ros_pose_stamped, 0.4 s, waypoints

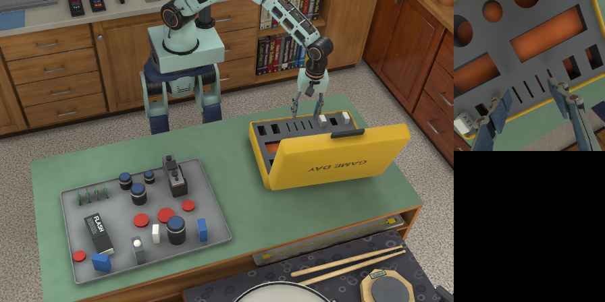R 530 327 1031, 0 -4 -100, -33 -94 4, 65. Base. Camera 1698 -393 2294, -63 23 -74, 32 95 2
pose: {position: {x: 0.5301, y: 0.3274, z: 1.0314}, orientation: {x: 0.986, y: -0.167, z: 0.005, w: 0.019}}
gripper: {position: 0.0655}
base: {forward: 0.0000, left: 0.0000, turn_left: 0.000}

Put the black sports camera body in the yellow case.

pose: {position: {x: 0.5410, y: 0.2257, z: 1.0332}, orientation: {x: 0.958, y: -0.282, z: 0.015, w: 0.038}}
gripper: {position: 0.1338}
